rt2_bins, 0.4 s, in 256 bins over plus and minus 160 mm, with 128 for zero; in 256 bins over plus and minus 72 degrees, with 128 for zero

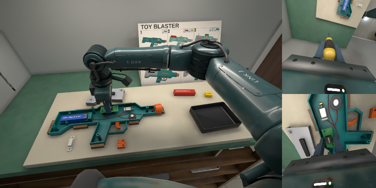R 484 -22 59, 0 0 -100, -98 21 0, 30. L 586 277 300, 0 -1 -100, -98 21 0, 29. Base. Head -19 43. Camera 108 -27 458, 69 -24 -68, -33 -95 0

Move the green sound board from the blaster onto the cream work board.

0 128 128 129 128 128 128 255 128 128 128 128 128 128 254 128 128 128 128 128
